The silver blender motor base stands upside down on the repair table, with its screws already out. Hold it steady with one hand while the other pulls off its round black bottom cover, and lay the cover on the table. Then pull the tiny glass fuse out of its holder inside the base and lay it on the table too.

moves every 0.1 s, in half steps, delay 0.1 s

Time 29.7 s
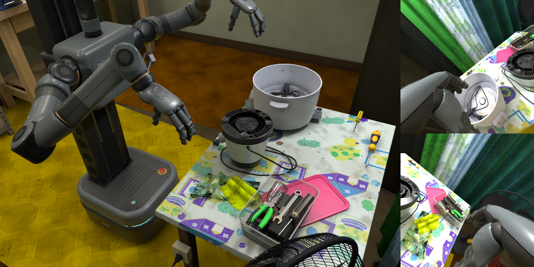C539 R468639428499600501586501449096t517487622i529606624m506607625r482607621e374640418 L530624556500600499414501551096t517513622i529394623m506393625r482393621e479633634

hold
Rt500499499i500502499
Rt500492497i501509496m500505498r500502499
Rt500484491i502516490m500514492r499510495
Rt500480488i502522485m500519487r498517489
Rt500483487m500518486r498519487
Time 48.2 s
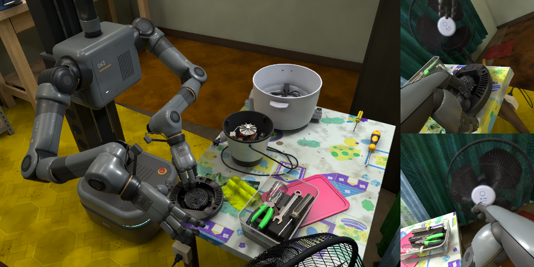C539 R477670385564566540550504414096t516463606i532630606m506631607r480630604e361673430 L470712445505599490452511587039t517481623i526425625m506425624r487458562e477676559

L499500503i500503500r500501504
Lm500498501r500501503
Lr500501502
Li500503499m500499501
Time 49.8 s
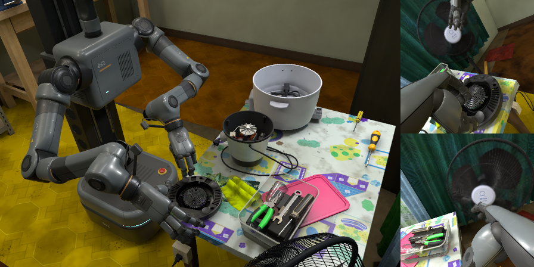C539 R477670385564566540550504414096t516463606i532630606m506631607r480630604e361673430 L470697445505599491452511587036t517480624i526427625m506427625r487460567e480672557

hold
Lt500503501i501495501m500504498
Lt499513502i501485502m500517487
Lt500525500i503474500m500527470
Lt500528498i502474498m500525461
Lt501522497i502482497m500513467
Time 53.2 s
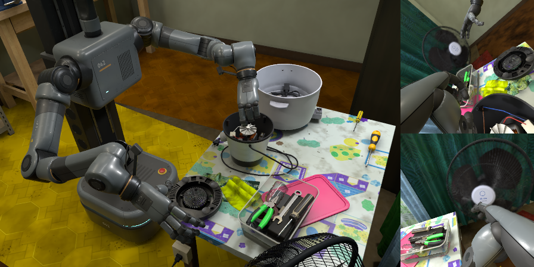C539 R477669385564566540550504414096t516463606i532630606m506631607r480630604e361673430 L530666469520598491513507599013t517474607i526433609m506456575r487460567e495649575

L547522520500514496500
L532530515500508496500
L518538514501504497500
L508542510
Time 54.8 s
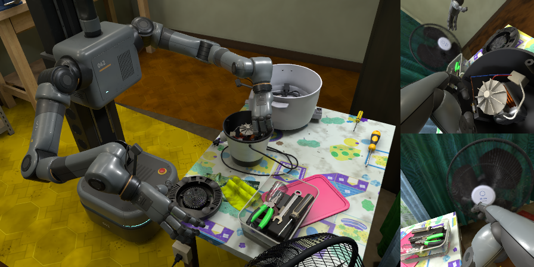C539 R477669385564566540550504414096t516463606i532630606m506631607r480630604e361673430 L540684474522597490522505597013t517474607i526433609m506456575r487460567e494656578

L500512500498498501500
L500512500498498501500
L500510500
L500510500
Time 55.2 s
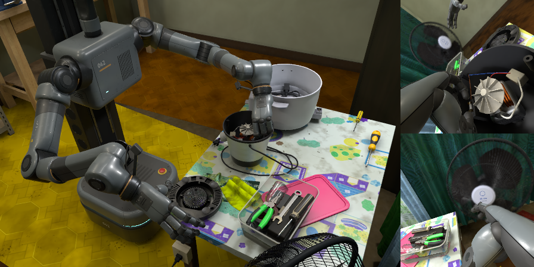C539 R477669385564566540550504414096t516463606i532630606m506631607r480630604e361673430 L540687474522597489521506598013t517474607i526433609m506456575r487460567e493657578

L500508500
hold
L500502500
Lt500498500i500503500
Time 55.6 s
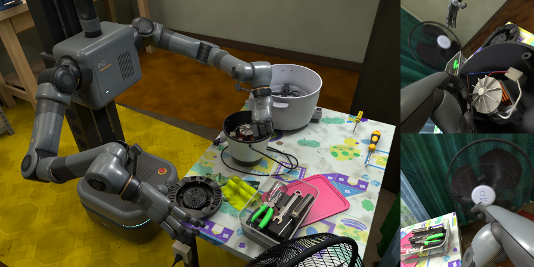C539 R477669385564566540550504414096t516463606i532630606m506631607r480630604e361673430 L540688474522597489521506598013t517474607i526433609m506456575r487460567e493658578

Lt500495500i500505500
hold
Li500505500
Li500501500
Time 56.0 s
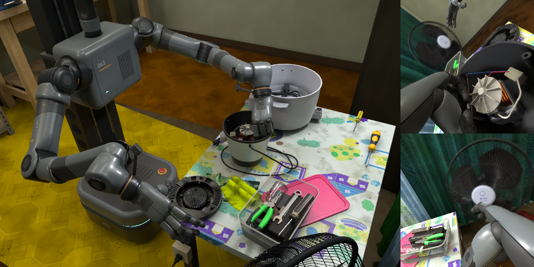C539 R477669385564566540550504414096t516463606i532630606m506631607r480630604e361673430 L540688474522597489521506598006t517470608i525438609m506456575r487460567e493658578

Lt500503500
Lt501493496i499510494m500500498r500500499
Lt503482491i499519488m500500497r500500497
Lt504475486i498524482
Lt504476487m500500497r500500497
Lt505474486i498526482m500500497r500500497
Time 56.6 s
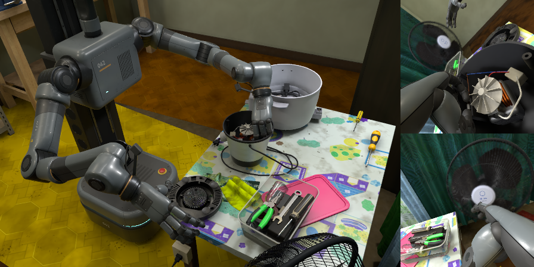C539 R477669385564566540550504414096t516463606i532630606m506631607r480630604e361673430 L540688474522597489521506598005t517469607i525439609m506456573r487460564e493658578

Lm500500497r500500497
Li498526481m500500497r500500497
Lt505474484m500500497r500500497
hold
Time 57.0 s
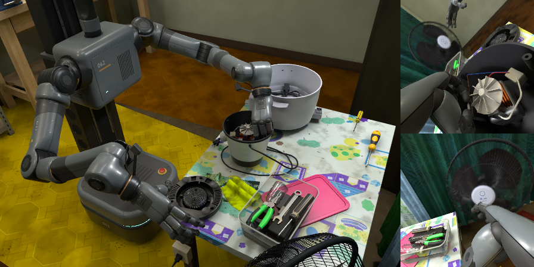C539 R477669385564565540550504414096t516463606i532630606m506631607r480630604e361673430 L540688474522597489521506598005t517469608i525439610m506456568r487460560e493657578

Lm500500497r500499497
hold
hold
Lm500499498r500499499
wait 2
L501502502
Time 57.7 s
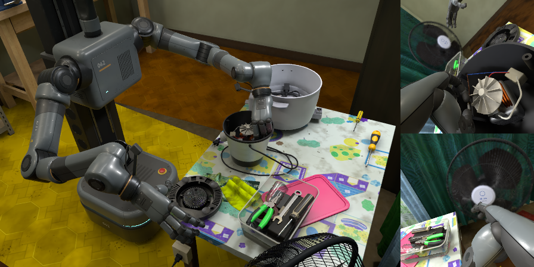C539 R477670385564565540550504414096t516463606i532630606m506631607r480630604e361673430 L540688474522597489521506598005t517469608i525439610m506455564r487458557e493657578

L501500502
L501498502498500501500
L501498502496500501500
L501496502493500503500
L501496504491500506500
L501494504490500506500
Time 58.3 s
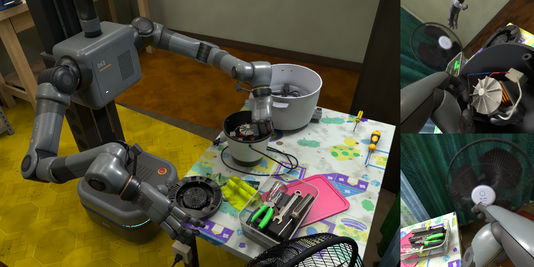C539 R477670385564565540550504414096t516463606i532630606m506631607r480630604e361673430 L540688474521597487520509597005t517469608i525439610m506455564r487458557e493658579

L501494502489500504500
L501494502487500505500
L501494502487500505500
L499494503487500505500
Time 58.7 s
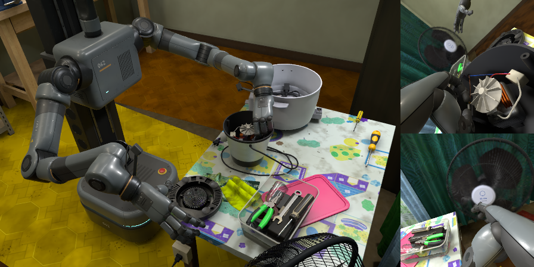C539 R477670385564566540550504414096t516463606i532630606m506631607r480630604e361673430 L540687474517596479520517597005t517468608i525439611m506455564r487458557e492660581

L498494501487500505500i498526478m500500499r500499500
L496494501491500504500
L496494501493500503500
Le502496506
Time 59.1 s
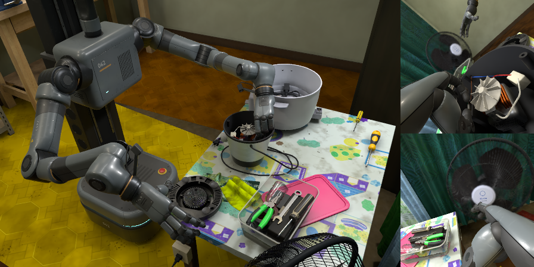C539 R477670385564566540550504414096t516463606i532630606m506631607r480630604e361673430 L540687474513595471518526595004t516468608i525439611m506455563r486457557e491663583

hold
hold
hold
Lt503487493i499515490
Lt501500500i500501500
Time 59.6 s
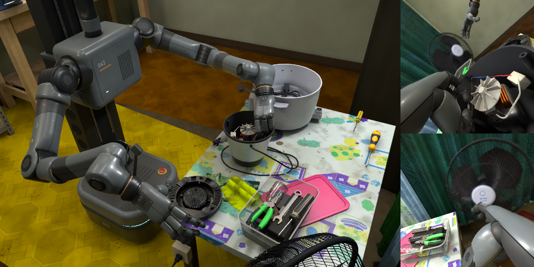C539 R477670385564566540550504414096t516463606i532630606m506631607r480630604e361673430 L540687474513595470518527594004t516468608i525439611m506455563r486457557e492662584

Lt500501500i500499500
Lt500502500i500498500
Lt500503500i500496500
Lt500503500i500496500
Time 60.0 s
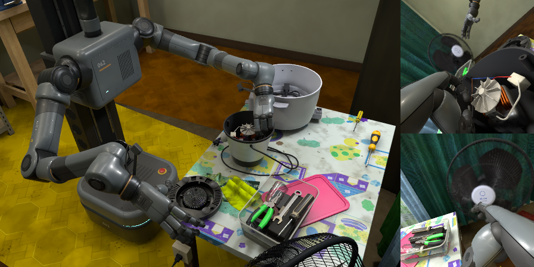C539 R477669385564566540550504414096t516463606i532630606m506631607r480630604e361673430 L540687474513594470518528594007t516470608i525437611m506455563r486457557e492662584

Lt500503500i500496499m500501505r500502504
Li500498499m500502507r500503506
Lt501501500i500500499m500502508r500502507
Lt501500500m500500506r500500506
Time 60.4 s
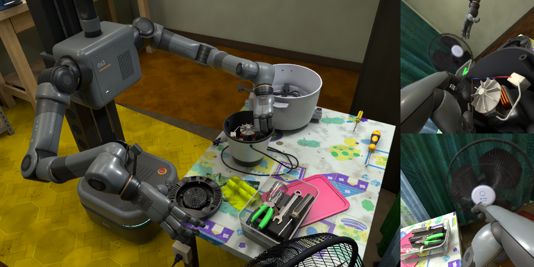C539 R477669385564566540550504414096t516463606i532630606m506631607r480630604e361673430 L540687474513594470518528594010t517473608i526434610m506457570r487460562e492662584

Li500501499m500499505r500500504
Lr500500503
L500500500502500499500
L500500500504500499500
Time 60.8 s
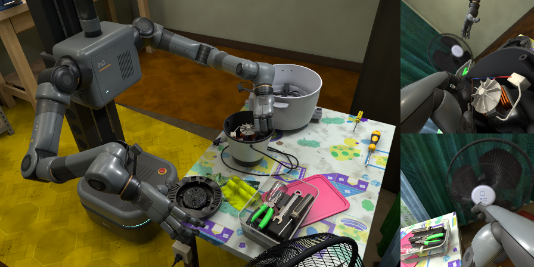C539 R477669385564566540550504414096t516463606i532630606m506631607r480630604e361673430 L540687474513595470519527594010t517473608i526435609m506456574r487460566e492662584

L500500500507500497500
L502502499513500495500
L502502499514500492500
L499502498514500492500
